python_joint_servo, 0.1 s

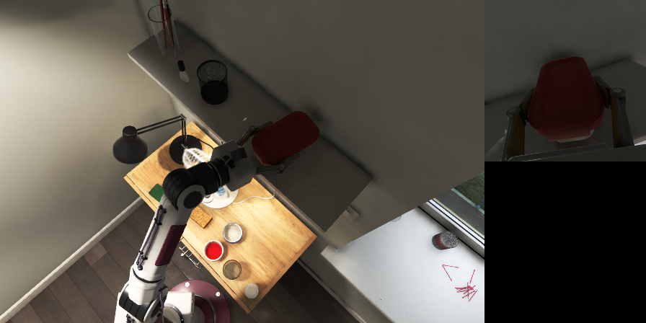R joints 32 13 39 152 -58 -158, 484 -416 771, 54 -80 -27, -83 -56 0, 97. Camera 120 -320 1489, 40 0 -92, 0 -100 0
arm.servo_j([0.555, 0.231, 0.681, 2.659, -1.015, -2.750])
arm.gripper.move(0.097)

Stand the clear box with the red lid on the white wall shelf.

arm.servo_j([0.558, 0.203, 0.760, 2.649, -0.970, -2.726])
arm.gripper.move(0.087)
